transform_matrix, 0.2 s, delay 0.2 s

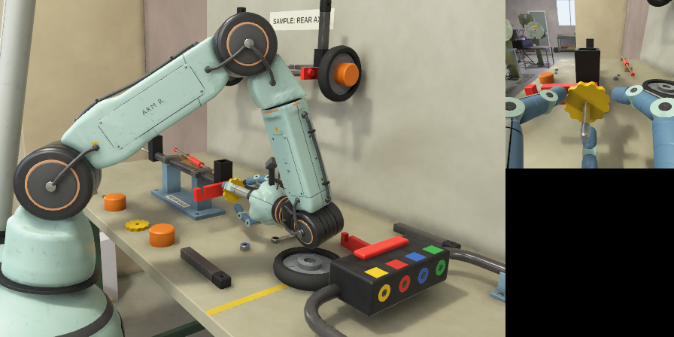R 358 44 99, -1 100 -2, 87 -1 -50, 59, tips 0 -38 146, 32 18 146, -32 18 146. Base. Camera -231 -784 422, 58 77 -25, 80 -60 2
matrix: 0.499 0.867 -0.007 0.358 0.023 -0.006 1.000 0.044 0.866 -0.499 -0.023 0.099; gripper: 0.059; thumb: 0.000 -0.038 0.146; index: 0.032 0.018 0.146; middle: -0.032 0.018 0.146
base: 0.000 0.000 0.000

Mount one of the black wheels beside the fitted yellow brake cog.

matrix: 0.499 0.866 -0.007 0.357 0.023 -0.006 1.000 0.022 0.866 -0.499 -0.023 0.099; gripper: 0.063; thumb: 0.000 -0.040 0.146; index: 0.035 0.019 0.147; middle: -0.034 0.019 0.147
